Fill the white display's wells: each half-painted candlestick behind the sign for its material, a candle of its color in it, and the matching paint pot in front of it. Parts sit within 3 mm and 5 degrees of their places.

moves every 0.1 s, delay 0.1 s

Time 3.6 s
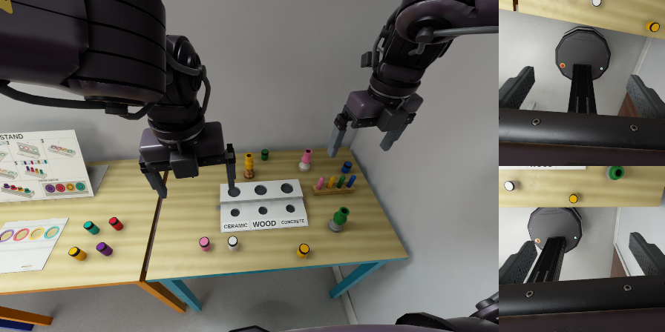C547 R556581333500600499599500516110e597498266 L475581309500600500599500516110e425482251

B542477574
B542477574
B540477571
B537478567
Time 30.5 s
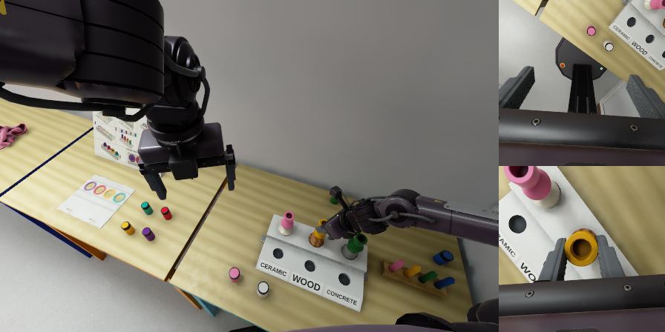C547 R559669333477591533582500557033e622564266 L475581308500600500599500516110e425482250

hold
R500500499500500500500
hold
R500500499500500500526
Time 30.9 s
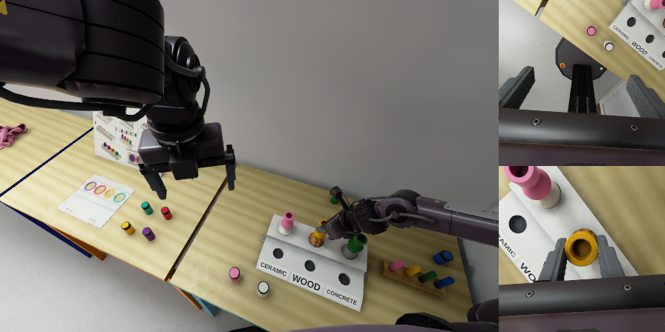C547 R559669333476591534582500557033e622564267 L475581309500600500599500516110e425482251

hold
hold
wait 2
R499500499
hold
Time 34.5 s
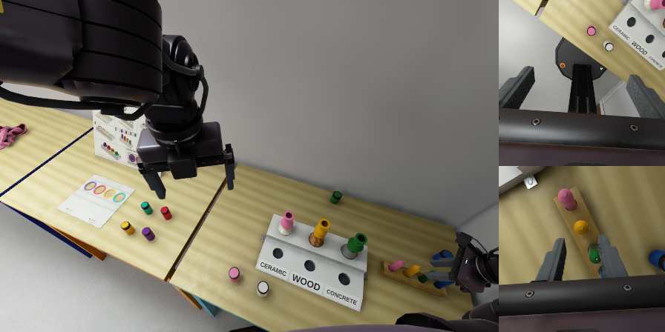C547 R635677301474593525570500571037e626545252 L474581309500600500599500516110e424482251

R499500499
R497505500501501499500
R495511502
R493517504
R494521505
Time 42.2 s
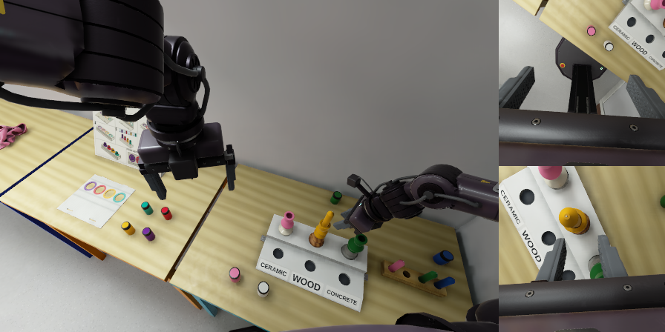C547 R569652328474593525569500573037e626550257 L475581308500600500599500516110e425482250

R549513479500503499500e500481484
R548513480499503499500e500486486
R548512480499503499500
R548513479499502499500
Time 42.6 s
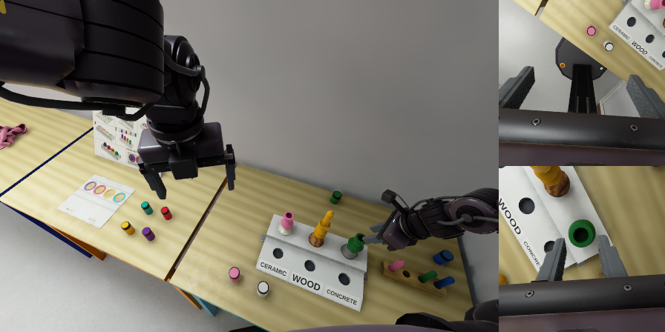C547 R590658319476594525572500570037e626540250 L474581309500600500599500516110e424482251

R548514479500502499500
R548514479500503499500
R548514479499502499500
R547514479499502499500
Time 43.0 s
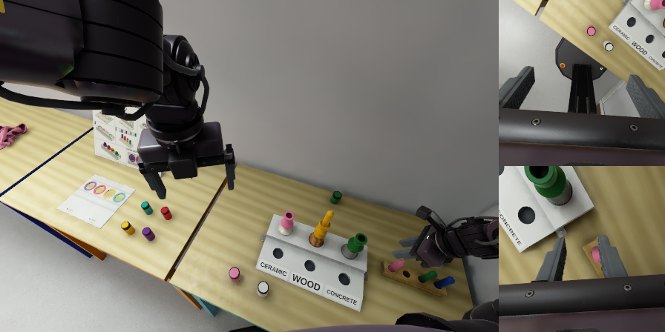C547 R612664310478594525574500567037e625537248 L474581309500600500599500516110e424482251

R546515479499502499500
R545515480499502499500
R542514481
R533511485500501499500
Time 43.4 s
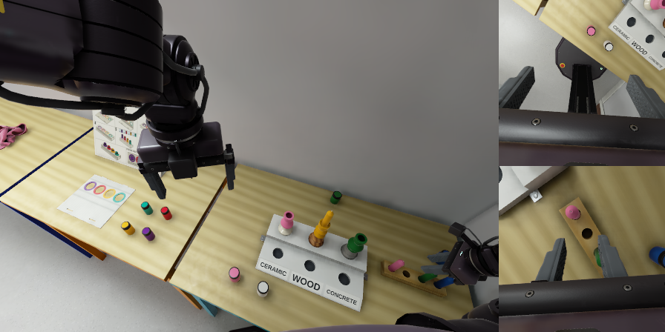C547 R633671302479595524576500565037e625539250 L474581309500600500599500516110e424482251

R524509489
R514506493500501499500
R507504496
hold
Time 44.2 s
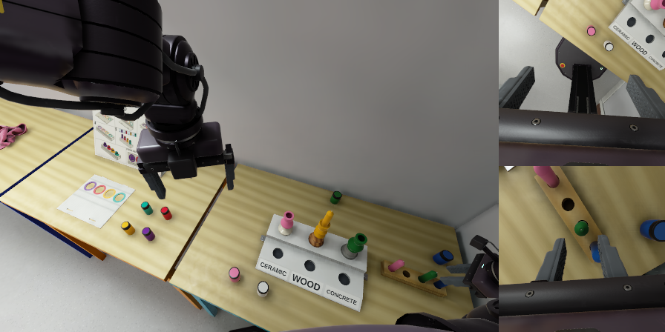C547 R645676297481595524577500564037e626544252 L474581309500600500599500516110e424482251

R498512501
R495518503
R494521505
R494522505
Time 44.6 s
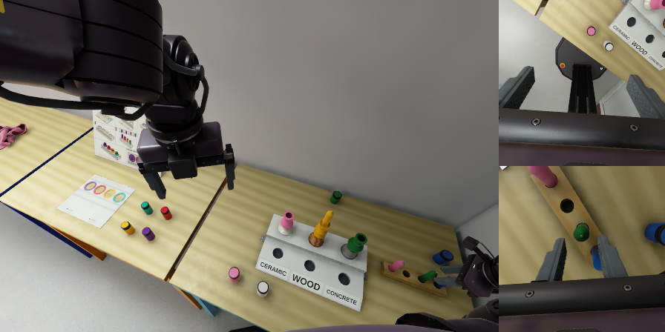C547 R644683298481595523577500564037e626548254 L474581309500600500599500516110e424482251

R495521504500500499494
R496516502
R497510501
R498504500
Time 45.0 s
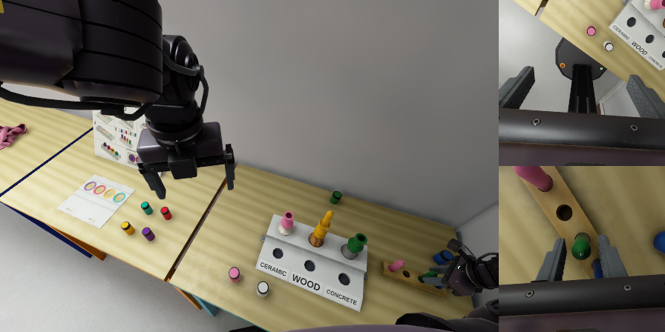C547 R642691300481596523577500564037e625557257 L474581309500600500599500516110e424482250

hold
hold
R499499499500500500481
hold
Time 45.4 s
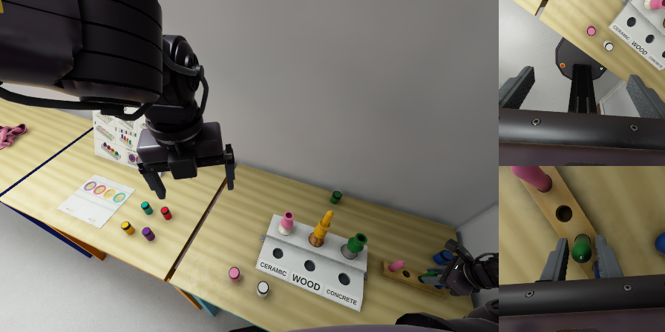C547 R642692300481596523577500564024e625558258 L474581309500600500599500516110e424482251

hold
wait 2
R499499499501500500490
hold
hold
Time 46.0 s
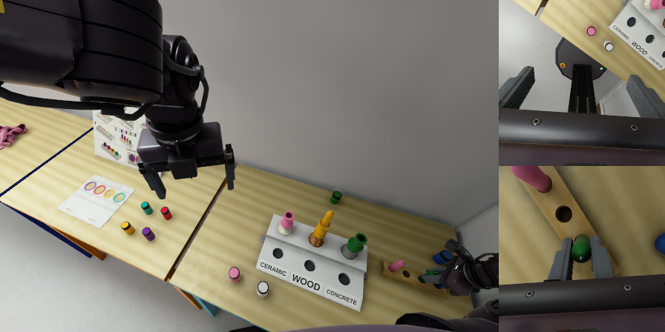C547 R642692300481595523577500564019e625558258 L474581309500600500599500516110e424482251

hold
R500493499
R500485499
R498472499
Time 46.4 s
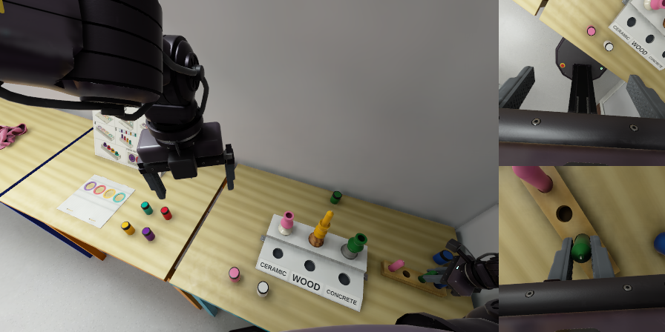C547 R642690300481595523577500564019e625557257 L474581309500600500599500516110e424482251

R495462500
R488456506499499501500
R479456512
R472460516
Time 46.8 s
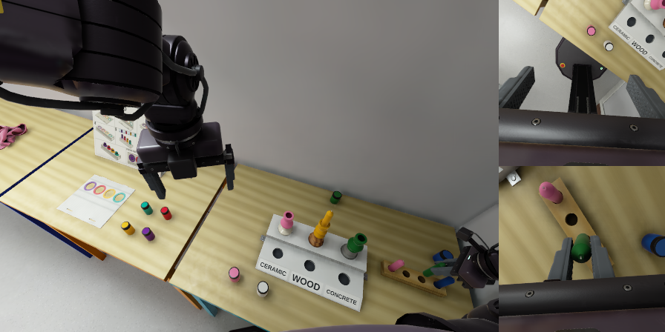C547 R638674303481595523577500564019e626544252 L474581309500600500599500516110e424482251

R467465519e498482488
R463469519e499490488
R460472519e499493492
R458475517
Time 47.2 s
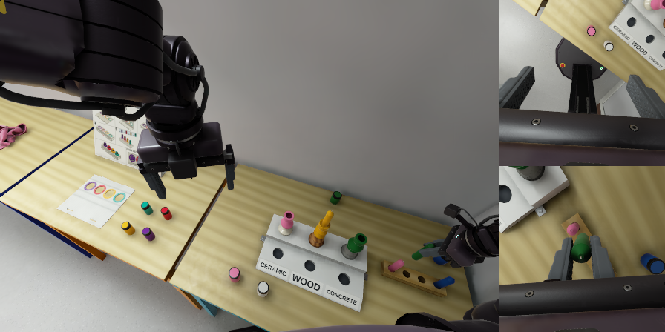C547 R624659311481596522577500564019e625536246 L474581309500600500599500516110e424482251

R456477515500501500500
R454479514
R453482512
R454486510
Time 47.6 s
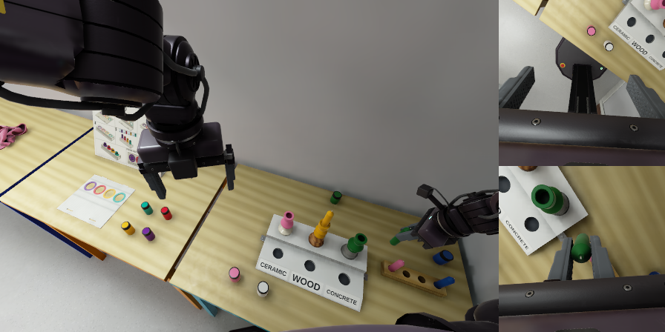C547 R605650318481596523577500563019e625534245 L474581309500600500599500516110e424482251

R457490508
R465497505
R474502502
R485504500500501501500
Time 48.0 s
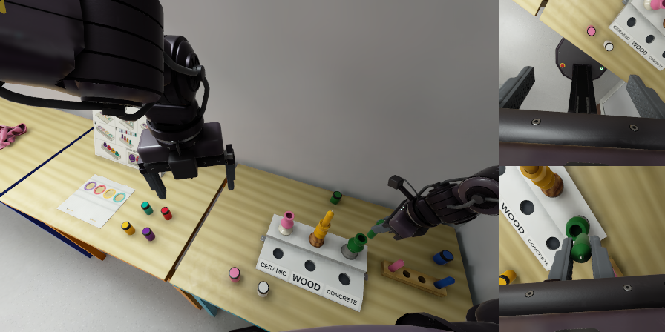C547 R589647322481596522577500564019e626538248 L474581309500600500599500516110e425482251

R494504499
R498502498
hold
R499499499
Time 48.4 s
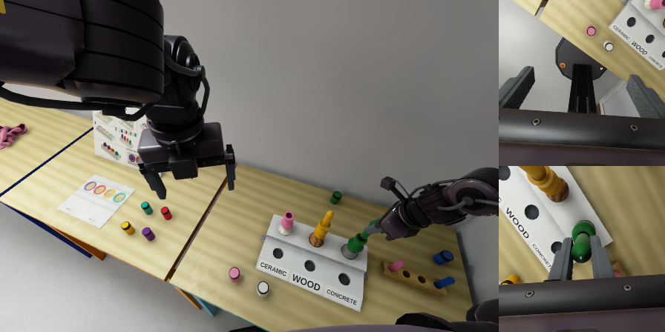C547 R586649322480595523578501563019e626540250 L474581309500600500599500516110e424482251

hold
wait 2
R499503499
R499507499
R499510498
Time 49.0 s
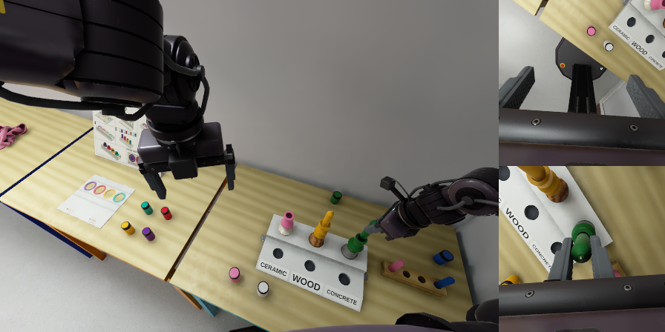C547 R586649322481595523578501563019e626540250 L474581309500600500599500516110e424482251

R499511498
R499512499
R500513498
R499511498
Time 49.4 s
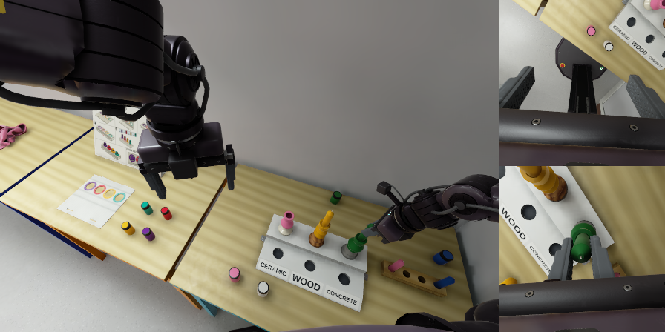C547 R586655322481595523578501563019e626543252 L474581309500600500599500516110e424482251

R499508499
R499504499
hold
hold
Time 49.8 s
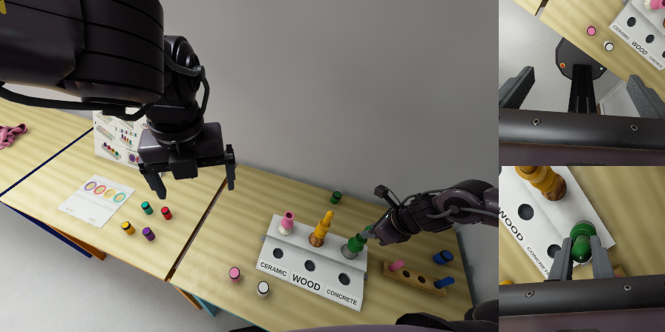C547 R586658322481595523578501563019e626545253 L474581309500600500599500516110e425482251

R499503499500500500500
hold
R499503499500500500518
hold
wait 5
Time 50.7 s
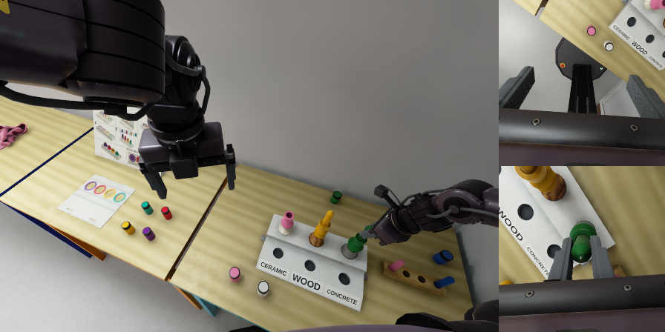C547 R586658322481595523578500563019e626545254 L475581309500600500599500516110e425482251

R499502499
hold
hold
hold
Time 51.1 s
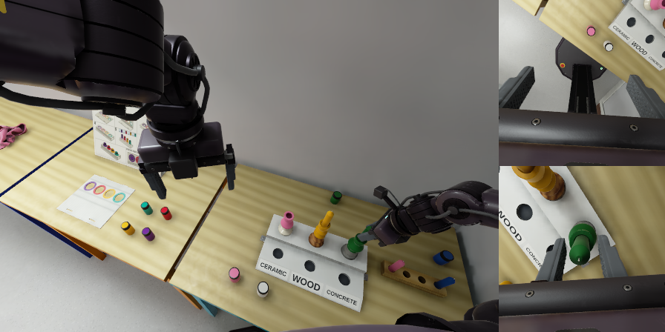C547 R586659322481595523578501563037e626545253 L474581309500600500599500516110e424482250

hold
hold
hold
hold
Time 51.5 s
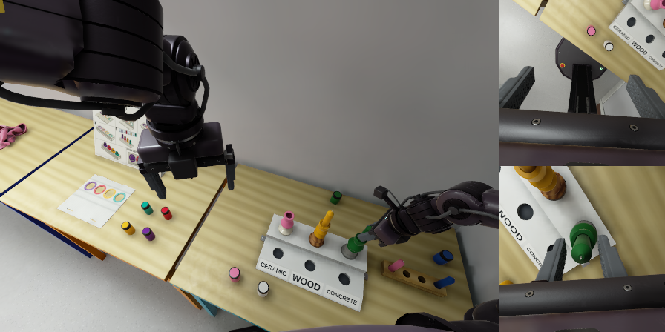C547 R586658322481595523578501563037e626545253 L474581309500600500599500516110e425482251

hold
R500494497
R502488495
R507488492501499500500
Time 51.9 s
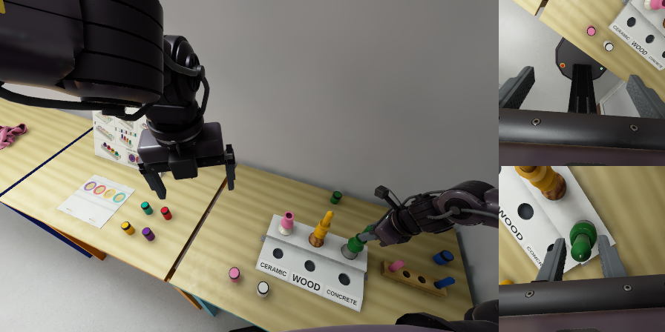C547 R586657321481595523578501563037e626544253 L474581309500600500599500516110e424482250

R513492489502499500500
R522503483503498502500
R530514479504498503500
R536521479505498503500
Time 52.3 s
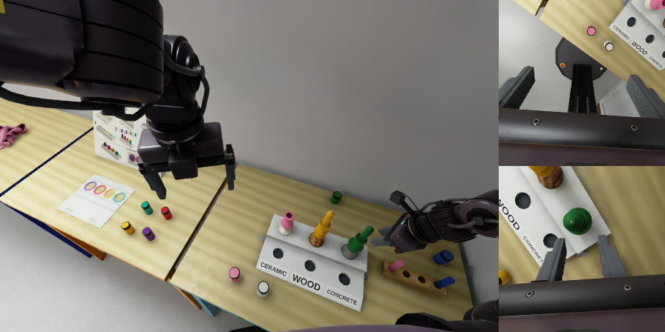C547 R594656316478594525576500565037e626537248 L475581309500600500599500516110e425482251

R537523480505499504500
R537523481504499504500
R537523483504500503500
R535522486504501503500
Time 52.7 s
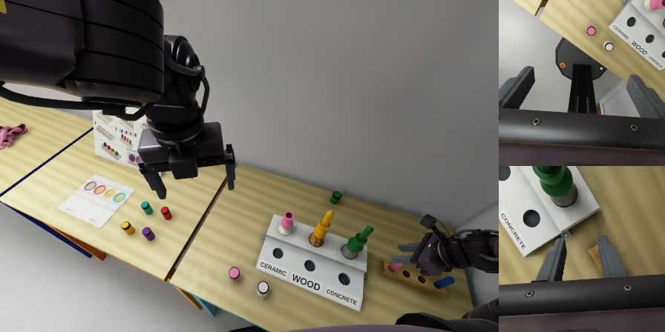C547 R610667308473591531575500566037e625536248 L474581309500600500599500516110e424482251

R531521489504501503500
R525517492503501502500
R517512495502501501500
R510508497
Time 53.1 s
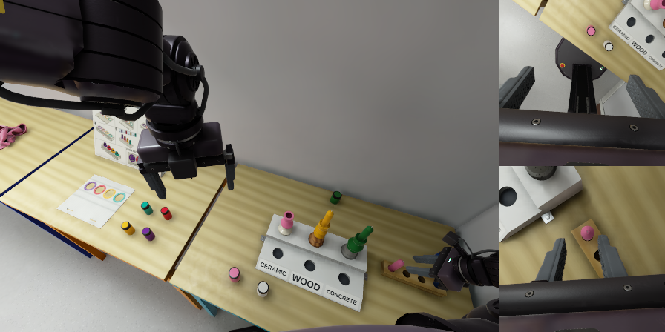C547 R623675304469588536576500565037e626543251 L474581309500600500599500516110e424482251

R504505498
hold
hold
hold
R500499499
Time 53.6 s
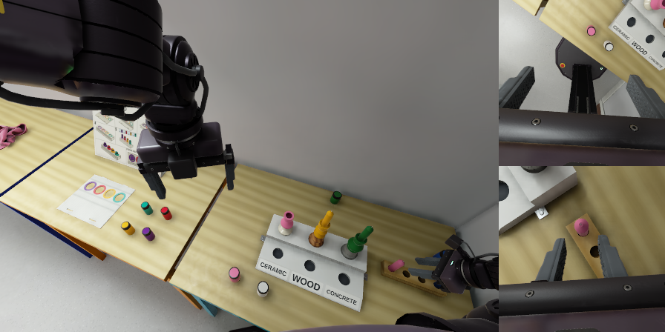C547 R625678304469588537576500565037e626545252 L474581309500600500599500516110e424482251

R499500500
R497505502501501501500
R496510504
R494516506
R492520508
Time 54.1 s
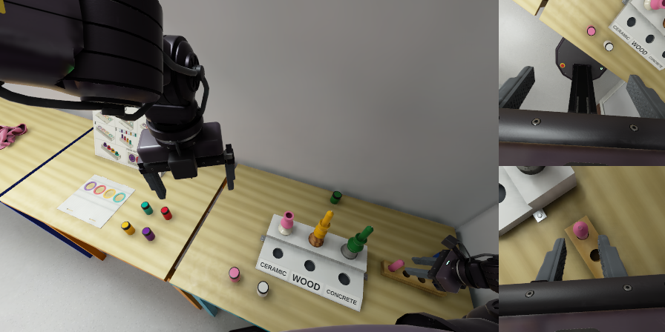C547 R624681305469587537577500564037e626548254 L474581309500600500599500516110e424482251

R491520508
R492518507500500500494
R494514505
R496509503
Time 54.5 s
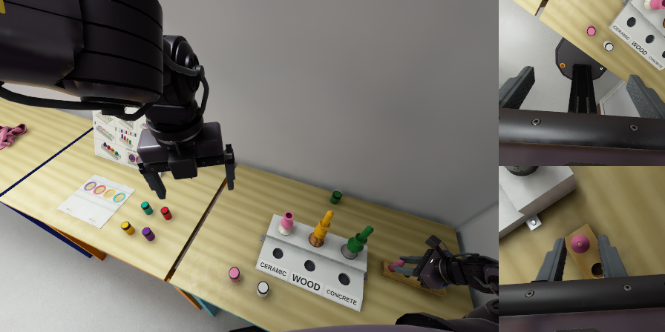C547 R621690309468587537577500564037e625557257 L474581309500600500599500516110e424482251

R497504500
hold
hold
hold
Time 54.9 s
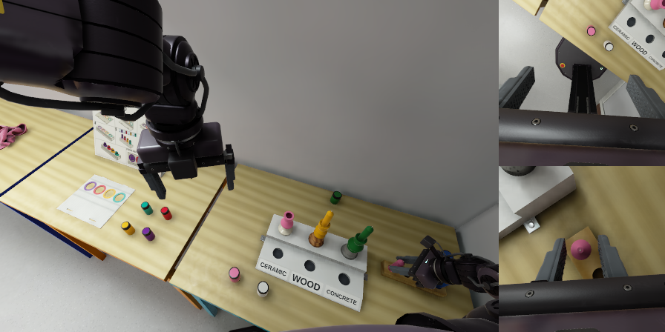C547 R620692310469587537577500564034e625559258 L474581309500600500599500516110e424482251

R500499499500500500481
hold
hold
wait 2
R499492499
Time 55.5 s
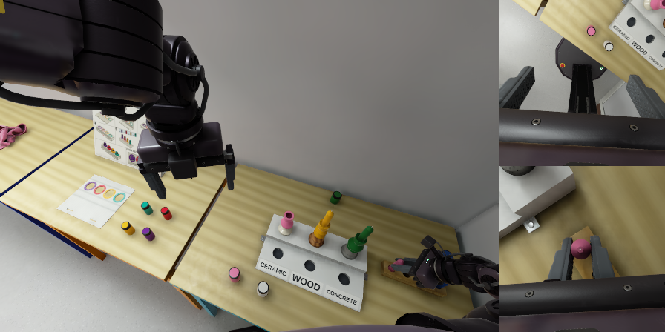C547 R620692310469587537577500564019e625559258 L474581309500600500599500516110e424482251

R499483499
R498470501
R496460504
R489456513
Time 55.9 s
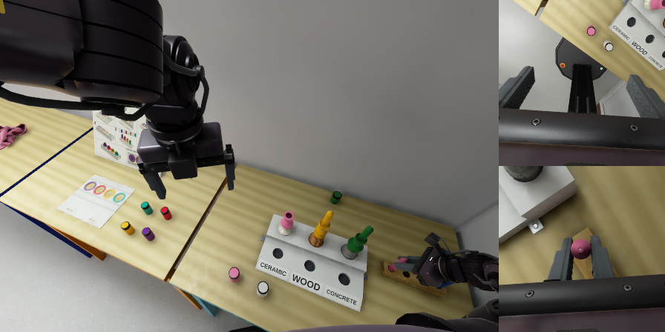C547 R620685310469587537577500564019e625553256 L474581309500600500599500516110e424482250

R482457522500501500500
R476463530e500488490
R472468534
R468473536
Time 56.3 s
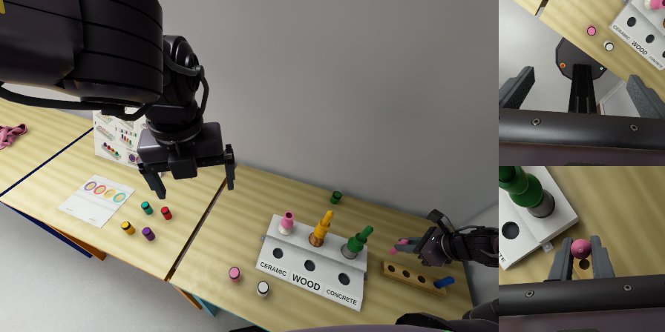C547 R613667319470588538578500563019e626542250 L474581309500600500599500516110e424482251

R466477534500501500500
R462479532
R459480530
R456482527
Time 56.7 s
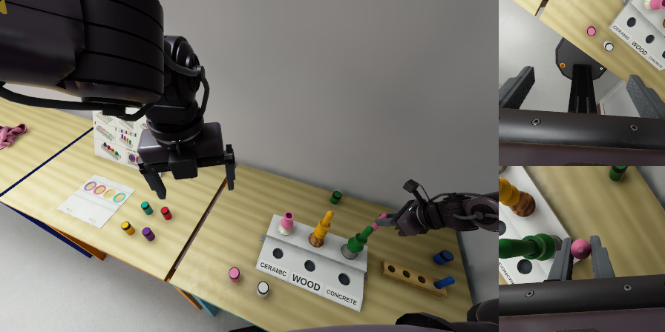C547 R599657334470588538578500562019e626544251 L474581309500600500599500516110e424482251

R453485523
R450487518500501500500
R448488513
R447490508
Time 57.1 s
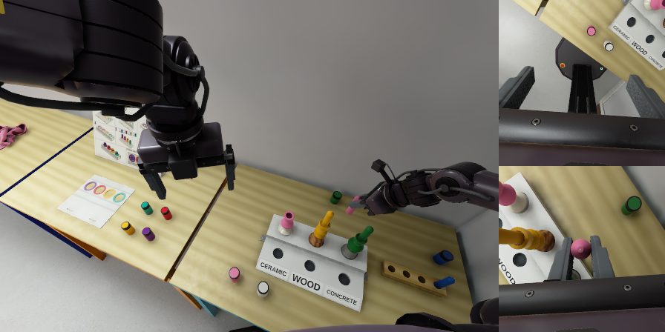C547 R579650345470588538578500562019e625552258 L474581309500600500599500516110e424482250

R446492504
R446495499
R446497495
R448499492
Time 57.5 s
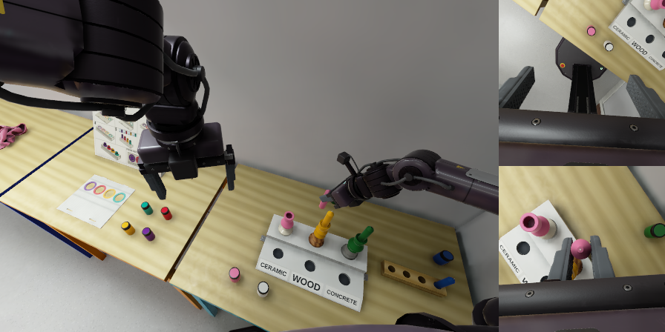C547 R556647348470588538579500562019e622561267 L474581308500600500599500516110e424482250

R452501490501499500500e486518523
R462504491
R473506493
R484507494
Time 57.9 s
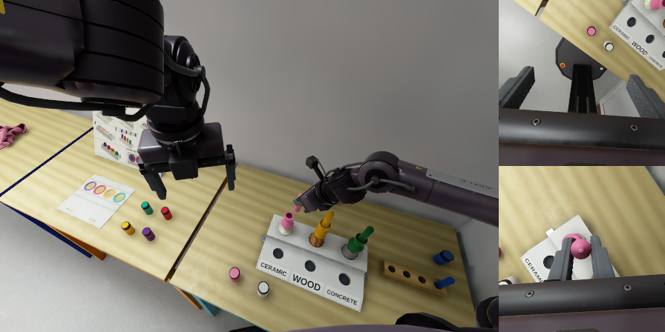C547 R536648345470587539578499562019e617569277 L475581308500600500599500516110e425482250

R493506497
hold
hold
hold
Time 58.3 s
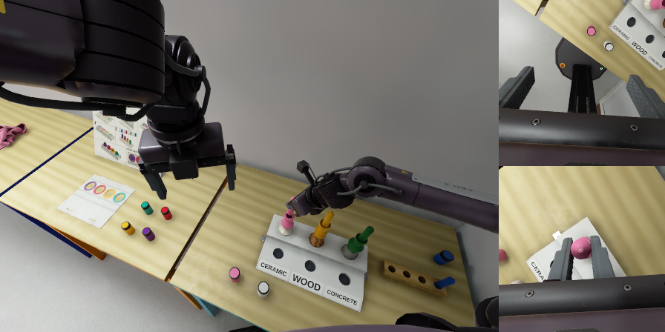C547 R532651344470587538578499562019e615572279 L475581308500600500599500516110e425482250

hold
R499503498
R499507498
R499510498
R499512498
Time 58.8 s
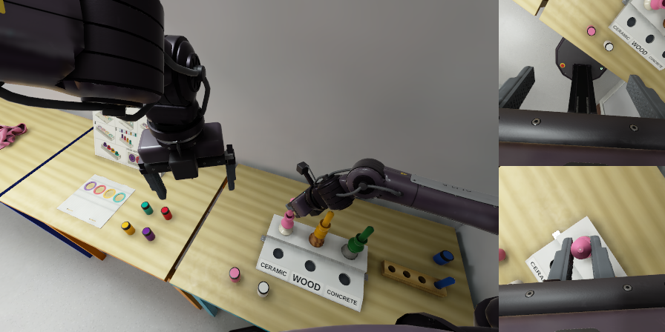C547 R532652344470587538578499563019e615572279 L475581308500600500599500516110e425482250

R499513498
R500513499
R499511498
R499509498
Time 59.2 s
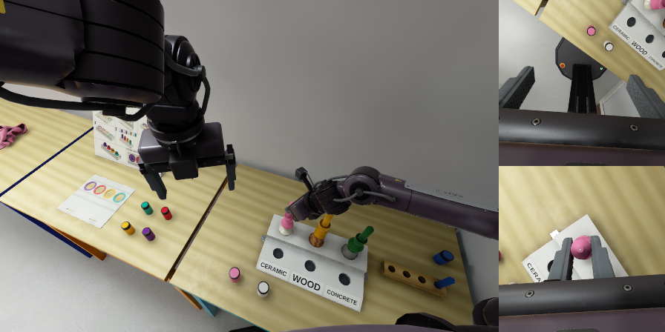C547 R532658344470587539578499562019e614575279 L475581308500600500599500516110e425482250

hold
R500503498
hold
hold
R499503498499500499518
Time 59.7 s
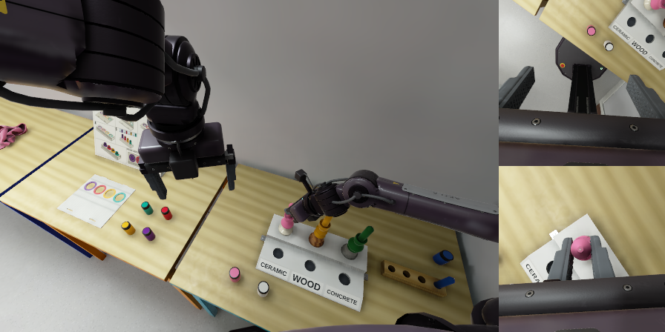C547 R532660344470587539578499562019e614575279 L475581309500600500599500516110e425482251

hold
hold
R500503498
hold
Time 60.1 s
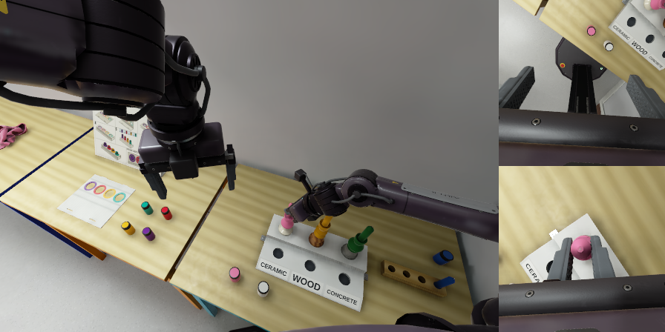C547 R532660344470588538578499562027e614575279 L475581309500600500599500516110e425482251

hold
hold
hold
hold
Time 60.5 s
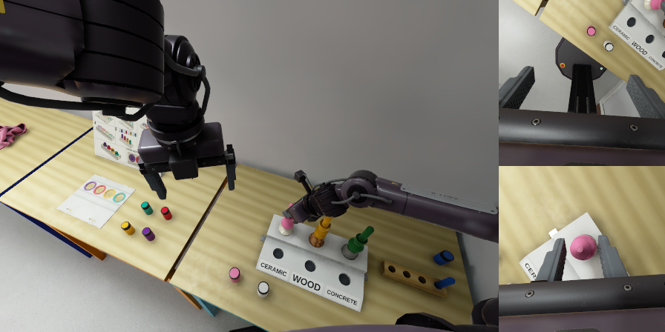C547 R532661344470588538578500562037e614576279 L475581308500600500599500516110e425482250

hold
hold
hold
R500494497
R502488493
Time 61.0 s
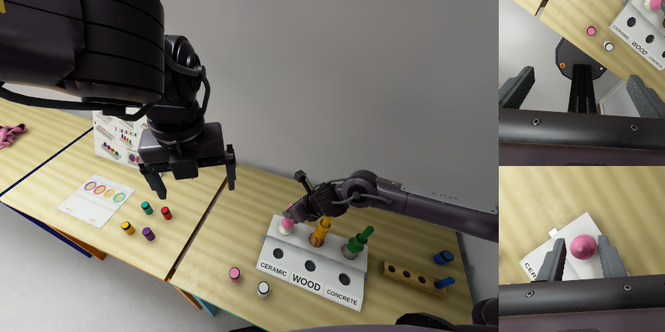C547 R532661344470588538578499562037e614576279 L475581308500600500599500516110e425482250

R505486487500501500500
R507488480499502500500
R509497468498504499500
R510506458498506499524
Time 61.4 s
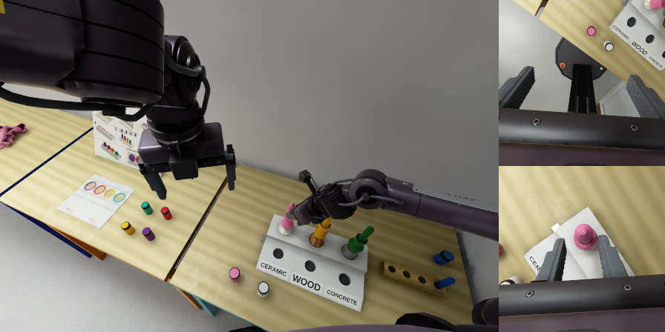C547 R534656339471588538579500561037e617572275 L475581308500600500599500516110e425482250

R510512452498506499500
R511515451498506498500
R512516452497507498500
R512516452497507498500
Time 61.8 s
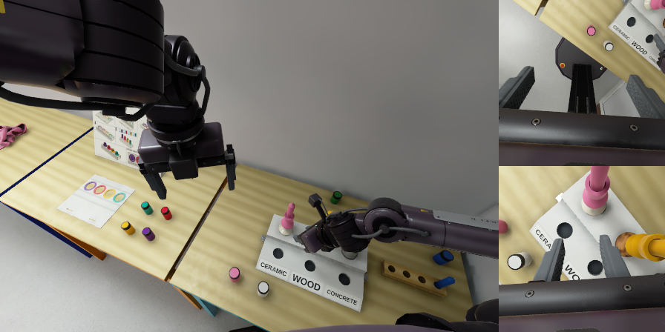C547 R539660320476590537584500554048e621567267 L475581309500600500599500516110e425482251

R513517452498507499500
R514518452498507499500
R516518453497507499500
R517518454497507499500
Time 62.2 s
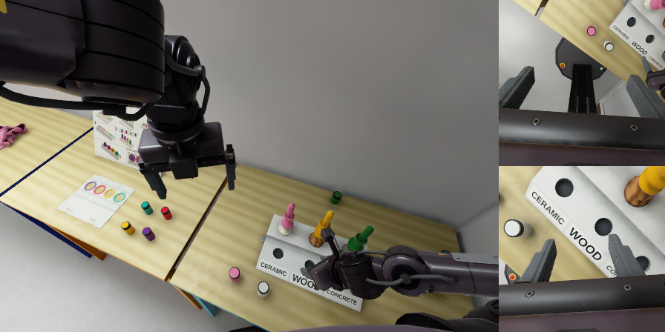C547 R545668299482592536590500544061e624563261 L475581309500600500599500516110e425482251

R518518454498508498500
R518519455498508498500
R518519456498507499500
R519519457499507500500
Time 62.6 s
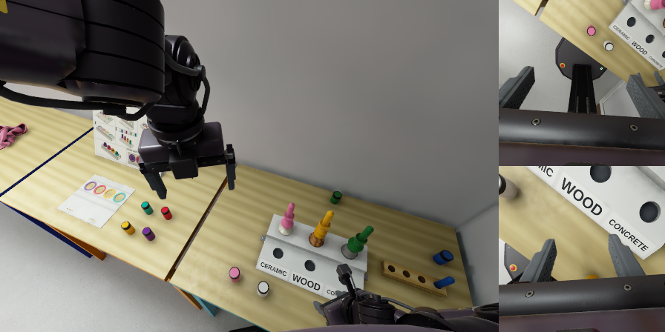C547 R552676279488593533594500534061e625564258 L475581309500600500599500516110e425482251

R519518459499506500500
R518517462499505499500e497514497
R514514471
R510511480500501500500
